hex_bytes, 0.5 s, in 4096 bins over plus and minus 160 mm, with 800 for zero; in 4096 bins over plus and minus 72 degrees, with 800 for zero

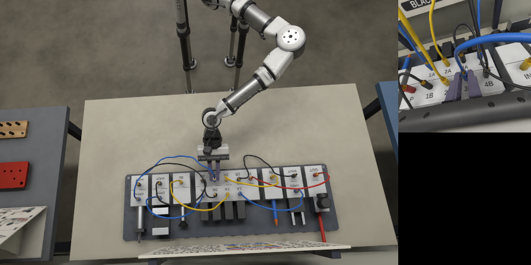R 12 1025 184, 4 57 -82, -100 1 -4, 14. Base. Camera 1110, -4 94 33, 100 4 0

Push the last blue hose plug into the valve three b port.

73880988A800800800FF2800800800
